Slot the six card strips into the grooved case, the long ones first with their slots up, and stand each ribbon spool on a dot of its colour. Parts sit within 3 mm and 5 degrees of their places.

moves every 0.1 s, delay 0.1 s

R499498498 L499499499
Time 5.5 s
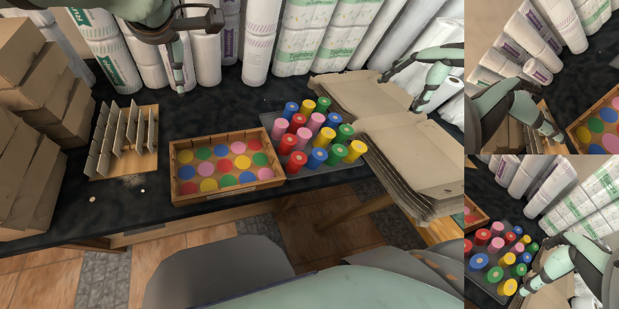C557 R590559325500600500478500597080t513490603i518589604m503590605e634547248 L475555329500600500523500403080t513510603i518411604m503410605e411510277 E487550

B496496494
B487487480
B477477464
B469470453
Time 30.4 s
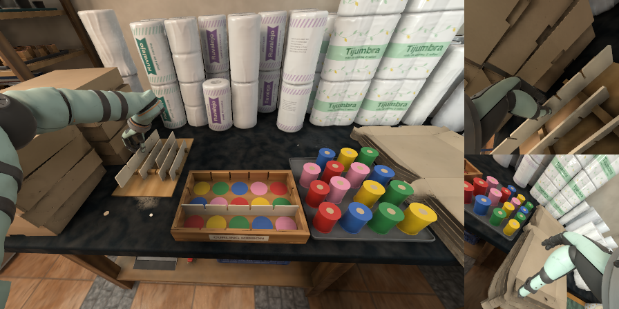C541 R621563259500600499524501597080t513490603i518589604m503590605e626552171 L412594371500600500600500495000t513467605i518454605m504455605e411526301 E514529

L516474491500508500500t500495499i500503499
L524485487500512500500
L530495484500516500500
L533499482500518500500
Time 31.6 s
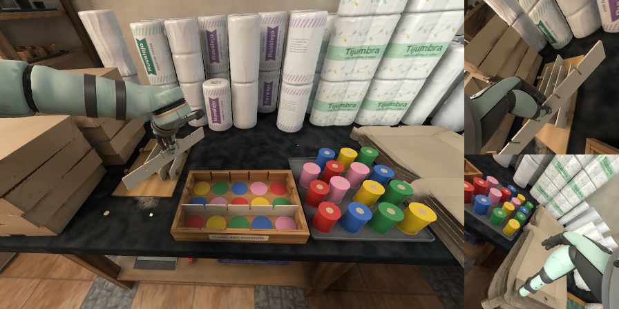C541 R621563259500600499524501597080t513490603i518589604m503590605e626552172 L452585351499600501572501431000t513467605i518454605m504455605e411515295 E514529

L534499482499518499500
L534499482499518499500
L534499482500518500500
L534499482500518500500
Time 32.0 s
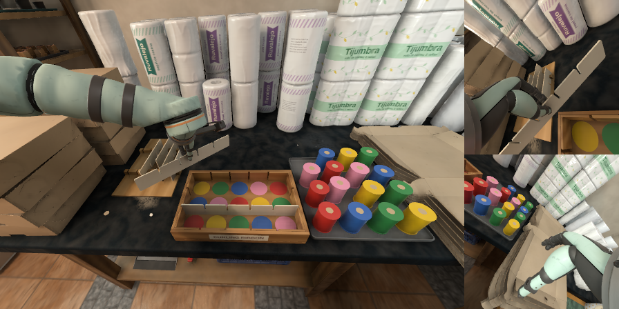C541 R621563259500600499524501597080t513490603i518589604m503590605e626552172 L468585343500600500550500413000t513467605i518454605m504455605e416513297 E514529

L534498482500518499500
L534498481499518499500
L533499482499518499500
L527499485500518499500
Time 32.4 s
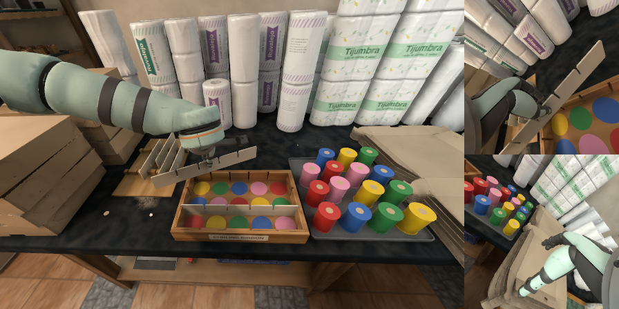C541 R621563259500600499524501597080t513490603i518589604m503590605e625552172 L484585335500600500524500403000t513467605i518454605m504455605e422512299 E514529

L521499488500517500500t499495498
L520500489500515500500
L520502489500512499500
L518504490500507499500
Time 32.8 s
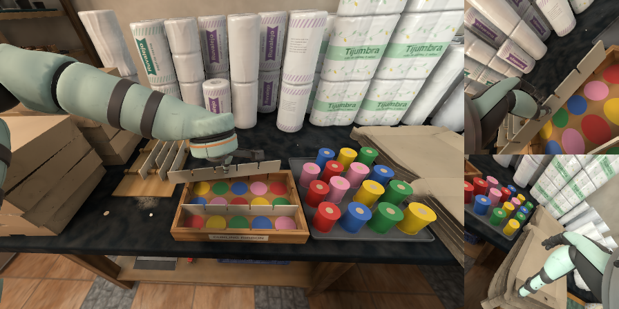C541 R621563259500600500524501597080t513490603i518589604m503590605e625552172 L493585331499600500502500400000t512467605i518454605m504455605e425513300 E514529

L515506491
L508504495
L501501498
hold
